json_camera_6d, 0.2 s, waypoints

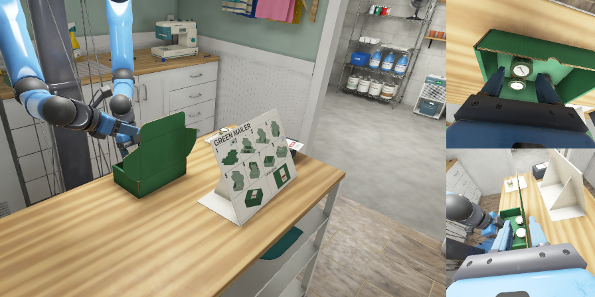R -289 -61 952, 50 14 86, 77 37 -51, 36. L -323 53 1173, 19 94 27, 62 -33 71, 64. Base. Camera 711, 8 -87 -48
{"right": {"position": [-0.289, -0.061, 0.952], "rotation": [0.390, -0.918, -0.080, 0.774, 0.373, -0.512], "gripper": 0.036}, "left": {"position": [-0.323, 0.053, 1.173], "rotation": [-0.758, -0.032, 0.652, 0.624, -0.330, 0.708], "gripper": 0.064}, "base": [0.000, 0.000, 0.000]}

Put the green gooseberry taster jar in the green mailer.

{"right": {"position": [-0.289, -0.061, 0.953], "rotation": [0.390, -0.918, -0.080, 0.774, 0.373, -0.512], "gripper": 0.036}, "left": {"position": [-0.314, 0.023, 1.171], "rotation": [-0.758, -0.033, 0.652, 0.623, -0.332, 0.708], "gripper": 0.064}, "base": [0.000, 0.000, 0.000]}
